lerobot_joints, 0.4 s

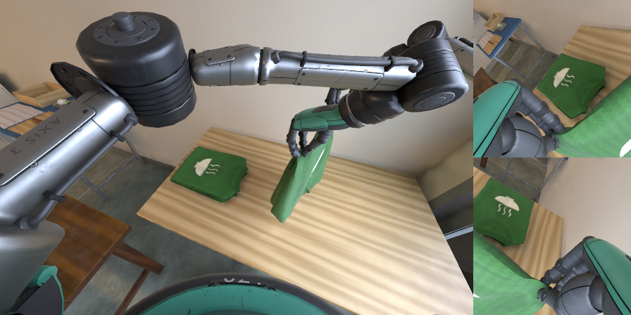R joints 87 56 -74 74 109 -74 -41, 555 -285 1222, 0 0 -100, 53 85 0, 0, tips 19 39 125, 22 54 127, 2 47 124, -12 47 122, -28 49 109. L joints 105 -15 -92 77 79 -115 134, 378 -146 1222, 0 0 -100, -68 -74 0, 0, tips 7 -37 124, 21 -48 125, 3 -55 128, -13 -47 122, -28 -49 109. Torso joints 426. Base. Head 3 46. Camera 83 4 1487, 69 4 -72, 5 -100 0
{"right_j1.pos": 87.1, "right_j2.pos": 56.3, "right_j3.pos": -73.9, "right_j4.pos": 74.3, "right_j5.pos": 108.5, "right_j6.pos": -74.3, "right_j7.pos": -41.4, "right_grip.pos": 0, "right_thumb_x.pos": 19.0, "right_thumb_y.pos": 38.8, "right_thumb_z.pos": 124.5, "right_index_x.pos": 22.5, "right_index_y.pos": 53.6, "right_index_z.pos": 126.7, "right_middle_x.pos": 2.4, "right_middle_y.pos": 47.1, "right_middle_z.pos": 123.9, "right_ring_x.pos": -12.4, "right_ring_y.pos": 47.0, "right_ring_z.pos": 121.9, "right_little_x.pos": -27.6, "right_little_y.pos": 49.0, "right_little_z.pos": 109.2, "left_j1.pos": 105.1, "left_j2.pos": -15.2, "left_j3.pos": -91.6, "left_j4.pos": 76.8, "left_j5.pos": 79.3, "left_j6.pos": -115.2, "left_j7.pos": 133.5, "left_grip.pos": 0, "left_thumb_x.pos": 6.6, "left_thumb_y.pos": -37.2, "left_thumb_z.pos": 123.6, "left_index_x.pos": 21.3, "left_index_y.pos": -48.2, "left_index_z.pos": 124.8, "left_middle_x.pos": 3.5, "left_middle_y.pos": -55.0, "left_middle_z.pos": 127.9, "left_ring_x.pos": -12.7, "left_ring_y.pos": -46.9, "left_ring_z.pos": 121.9, "left_little_x.pos": -28.0, "left_little_y.pos": -49.0, "left_little_z.pos": 109.4, "t1.pos": 426.3, "forward.pos": 0.0, "left.pos": 0.0, "turn_left.pos": 0.0, "pan.pos": 2.9, "tilt.pos": 45.7}

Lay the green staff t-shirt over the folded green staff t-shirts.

{"right_j1.pos": 87.3, "right_j2.pos": 56.2, "right_j3.pos": -74.0, "right_j4.pos": 75.2, "right_j5.pos": 108.1, "right_j6.pos": -74.2, "right_j7.pos": -40.5, "right_grip.pos": 0, "right_thumb_x.pos": 21.2, "right_thumb_y.pos": 80.2, "right_thumb_z.pos": 99.7, "right_index_x.pos": 17.5, "right_index_y.pos": 24.7, "right_index_z.pos": 111.7, "right_middle_x.pos": 5.2, "right_middle_y.pos": 38.4, "right_middle_z.pos": 118.6, "right_ring_x.pos": -12.4, "right_ring_y.pos": 47.3, "right_ring_z.pos": 121.7, "right_little_x.pos": -27.1, "right_little_y.pos": 49.3, "right_little_z.pos": 109.1, "left_j1.pos": 105.2, "left_j2.pos": -14.0, "left_j3.pos": -91.4, "left_j4.pos": 78.6, "left_j5.pos": 79.5, "left_j6.pos": -115.3, "left_j7.pos": 134.2, "left_grip.pos": 0, "left_thumb_x.pos": 21.2, "left_thumb_y.pos": -79.6, "left_thumb_z.pos": 99.9, "left_index_x.pos": 18.2, "left_index_y.pos": -26.5, "left_index_z.pos": 112.8, "left_middle_x.pos": 5.1, "left_middle_y.pos": -37.3, "left_middle_z.pos": 118.5, "left_ring_x.pos": -12.7, "left_ring_y.pos": -46.8, "left_ring_z.pos": 121.9, "left_little_x.pos": -27.9, "left_little_y.pos": -49.0, "left_little_z.pos": 109.4, "t1.pos": 426.3, "forward.pos": -5.6, "left.pos": 8.5, "turn_left.pos": 3.0, "pan.pos": 2.9, "tilt.pos": 45.7}
